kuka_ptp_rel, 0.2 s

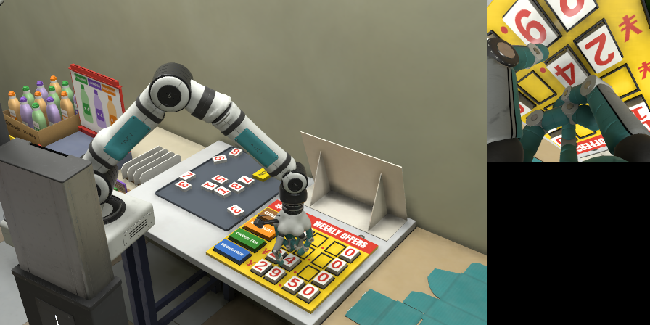R joints 60 36 101 -3 44 -47, 320 -469 53, -5 0 -100, 98 -18 -5, 52, tips 0 -49 147, -14 4 117, 16 22 147, -15 22 147, 20 7 91. Torso joints 666. Base. Camera -870 -1069 1173, 72 45 -52, 51 -86 -4

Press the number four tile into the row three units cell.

PTP_REL {A1 1.47, A2 -0.02, A3 1.44, A4 -0.04, A5 -0.82, A6 -1.39}
GRIP(51.5)
